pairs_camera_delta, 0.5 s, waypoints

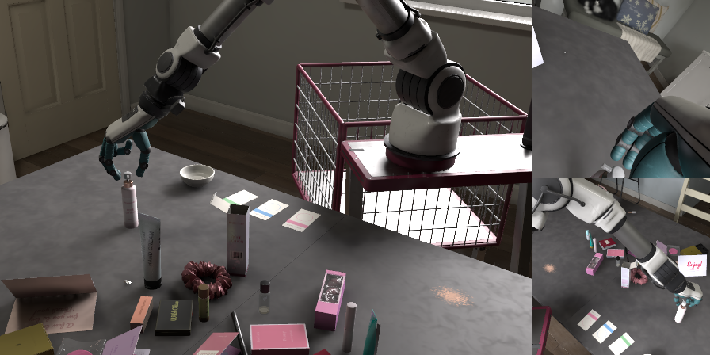R -285 -12 1298, -3 90 44, -98 7 -21, 30, tips 15 24 124, 24 68 125, 6 69 125, -10 40 66. Camera 698, 3 -90 -44

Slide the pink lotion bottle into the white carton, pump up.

position x=+0 y=+0 z=-1 rotation rx=-0.2 ry=-0.2 rz=-0.1 grip=-14 thumb thumb_x=+0 thumb_y=+7 thumb_z=+0 index index_x=+0 index_y=-8 index_z=+0 middle middle_x=+0 middle_y=-9 middle_z=+0 ring ring_x=+0 ring_y=+0 ring_z=+1
